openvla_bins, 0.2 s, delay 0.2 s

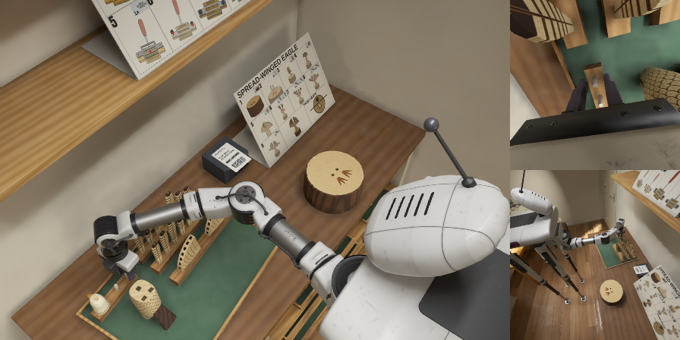R -370 295 1445, 1 63 78, 85 40 -34, 30. Base. Camera 2209, -1 -63 -78

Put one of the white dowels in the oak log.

128 128 128 128 128 128 0 128 128 128
